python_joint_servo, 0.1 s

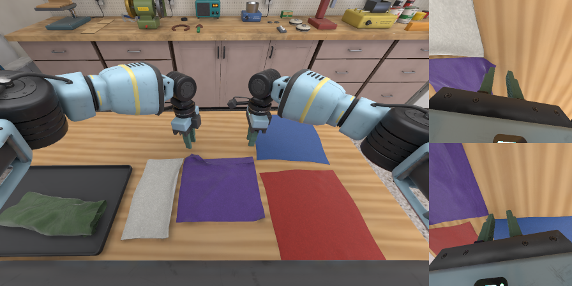R joints 103 21 -86 68 89 -90 -44, 577 -133 911, -12 5 -99, 99 0 -12, 26. L joints 116 14 -110 66 108 -77 121, 569 86 908, -12 -5 -99, 95 -30 -10, 26. Torso joints 446. Base. Head 0 49. Camera 169 0 1357, 66 0 -75, 0 -100 0
right.servo_j([1.804, 0.368, -1.509, 1.179, 1.559, -1.576, -0.762])
right.gripper.move(0.026)
left.servo_j([2.017, 0.243, -1.918, 1.157, 1.891, -1.337, 2.111])
left.gripper.move(0.026)
torso.move(0.446)
base.move(0.000, 0.000, 0.000)
head.move(-0.001, 0.849)

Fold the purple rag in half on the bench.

right.servo_j([1.828, 0.383, -1.513, 1.214, 1.561, -1.572, -0.743])
left.servo_j([2.035, 0.262, -1.898, 1.195, 1.867, -1.338, 1.996])
